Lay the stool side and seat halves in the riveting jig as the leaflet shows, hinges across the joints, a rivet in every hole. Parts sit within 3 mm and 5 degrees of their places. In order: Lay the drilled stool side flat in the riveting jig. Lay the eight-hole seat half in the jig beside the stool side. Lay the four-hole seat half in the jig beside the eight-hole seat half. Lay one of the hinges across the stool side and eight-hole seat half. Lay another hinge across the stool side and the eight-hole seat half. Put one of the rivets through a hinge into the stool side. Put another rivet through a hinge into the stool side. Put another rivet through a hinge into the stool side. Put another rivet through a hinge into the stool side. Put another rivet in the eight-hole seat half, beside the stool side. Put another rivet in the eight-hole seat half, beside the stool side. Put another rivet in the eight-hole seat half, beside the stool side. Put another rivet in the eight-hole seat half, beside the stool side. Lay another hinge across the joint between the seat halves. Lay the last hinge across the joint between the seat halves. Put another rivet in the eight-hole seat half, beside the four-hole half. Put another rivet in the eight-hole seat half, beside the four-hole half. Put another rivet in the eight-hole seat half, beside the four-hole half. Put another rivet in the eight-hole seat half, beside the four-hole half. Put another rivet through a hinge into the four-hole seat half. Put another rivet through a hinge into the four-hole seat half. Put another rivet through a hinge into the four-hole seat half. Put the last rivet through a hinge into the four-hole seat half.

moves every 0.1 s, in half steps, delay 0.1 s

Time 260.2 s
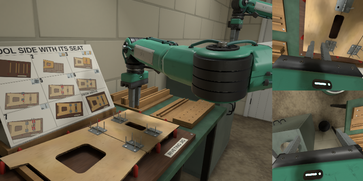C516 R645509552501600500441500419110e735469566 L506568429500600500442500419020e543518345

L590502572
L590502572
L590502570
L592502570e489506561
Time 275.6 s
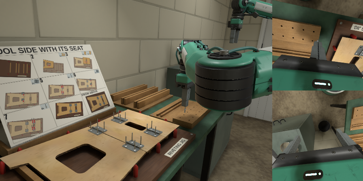C516 R645509552501600500441500419110e735469566 L547568428500600500442500419001e547519333

L432500412
L432498412
L433498414
L439500420
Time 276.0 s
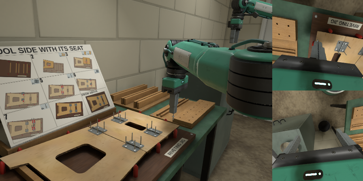C516 R645509551501600500441500419110e735469566 L533568410500600500442500419001e555515318

L450500435
L462498450
L480498472
hold
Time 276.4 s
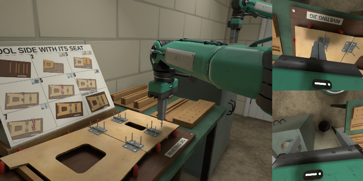C516 R645509551501600500441500419110e735469566 L523568397500600500442500419001e560514312

hold
hold
hold
hold
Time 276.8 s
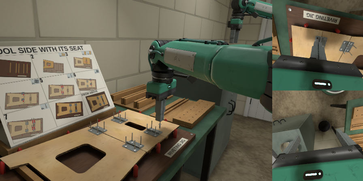C516 R645509551501600500441500419110e735469566 L523569397500600500442500419001e560514312

L504498502
hold
hold
hold
L502508500500500500509
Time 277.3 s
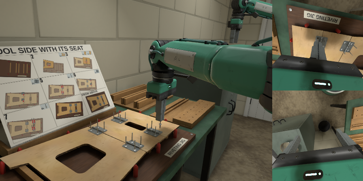C516 R645509551501600500441500419110e735469566 L523569397500600500442500419001e559514312

L502516498
L502516498500500500509
L500512500500500500509
L500510500500500500509
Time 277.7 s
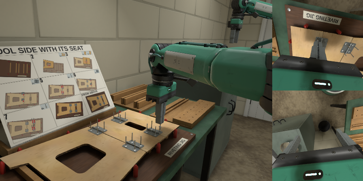C516 R645509551501600500441500419110e735469566 L523571397500600500442500419002e559514312

L502512500500500500509
L502512498500500502509
L502512500
L502508500500500500509
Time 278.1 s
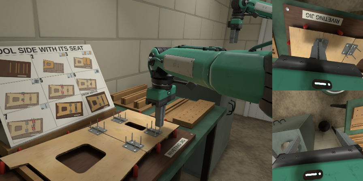C516 R645509551501600500441500419110e735469566 L523574397500600500442500419002e559515312

hold
hold
hold
L502498498502500500514
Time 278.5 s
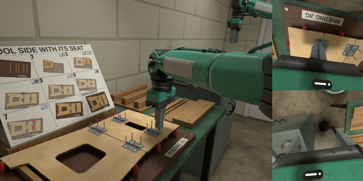C516 R645509551501600500441500419110e735469566 L523575397500600500442500419002e559515312

hold
hold
hold
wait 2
L502476500
